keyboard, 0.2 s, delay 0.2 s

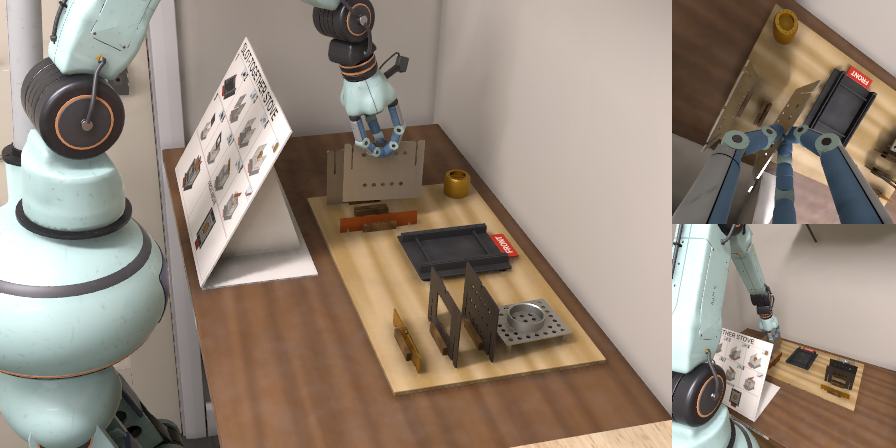R 91 722 1473, 29 95 10, 25 2 -97, 0, tips 0 -9 146, 3 4 145, -5 4 145. Base. Camera 1697, 1 51 86, 100 -1 0

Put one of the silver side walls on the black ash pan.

> d27 r6 s33 l1 z2
